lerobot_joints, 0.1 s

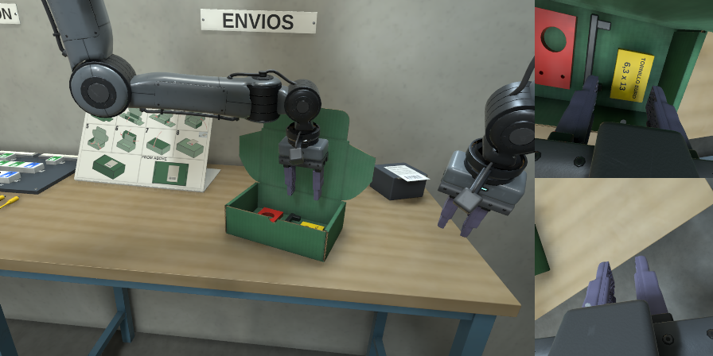R joints 20 76 -68 118 -23 -29 98, 342 -320 163, 35 18 -92, 10 -98 -16, 24. L joints 7 5 -46 90 -12 -84 70, 379 -15 118, 17 0 -98, 19 -98 4, 52. Torso joints 720. Base. Camera -241 -344 435, 76 53 -38, 58 -81 3
{"right_j1.pos": 19.6, "right_j2.pos": 75.7, "right_j3.pos": -68.2, "right_j4.pos": 117.5, "right_j5.pos": -23.3, "right_j6.pos": -29.3, "right_j7.pos": 98.3, "right_grip.pos": 26, "left_j1.pos": 6.6, "left_j2.pos": 5.0, "left_j3.pos": -45.9, "left_j4.pos": 90.5, "left_j5.pos": -12.4, "left_j6.pos": -84.3, "left_j7.pos": 69.6, "left_grip.pos": 55, "t1.pos": 719.7, "forward.pos": 0.0, "left.pos": 0.0, "turn_left.pos": 0.0}

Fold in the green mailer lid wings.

{"right_j1.pos": 22.0, "right_j2.pos": 73.7, "right_j3.pos": -67.8, "right_j4.pos": 115.2, "right_j5.pos": -24.5, "right_j6.pos": -22.1, "right_j7.pos": 87.4, "right_grip.pos": 39, "left_j1.pos": 6.8, "left_j2.pos": 18.7, "left_j3.pos": -52.5, "left_j4.pos": 102.5, "left_j5.pos": -11.4, "left_j6.pos": -77.7, "left_j7.pos": 78.0, "left_grip.pos": 39, "t1.pos": 719.6, "forward.pos": 0.1, "left.pos": 0.2, "turn_left.pos": 0.0}
